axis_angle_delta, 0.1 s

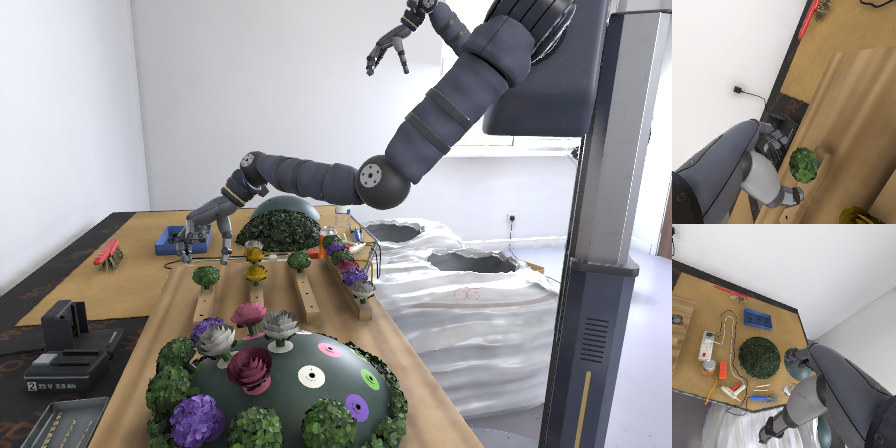R 456 -394 603, 0 0 -100, 100 0 0, 96, tips 15 -12 123, 21 106 124, 4 106 125, -13 107 122, -28 104 102. L 662 273 170, -9 35 -93, -97 -23 0, 68, tips 15 -5 124, 24 -88 125, 7 -88 125, -10 -40 66, -21 -39 59. Base. Camera 71 1004 471, 36 -90 -24, -93 -37 1

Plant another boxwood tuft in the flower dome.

right position: -0.1 0.0 0.0
left position: 0.0 0.0 -0.7; rotation: -0.63 -0.76 -0.13 0.4; gripper: 6.8; thumb: 0.0 0.0 0.0; index: 0.0 0.0 0.0; middle: 0.0 0.0 0.0; ring: 0.0 0.0 0.0; little: 0.0 0.0 0.0
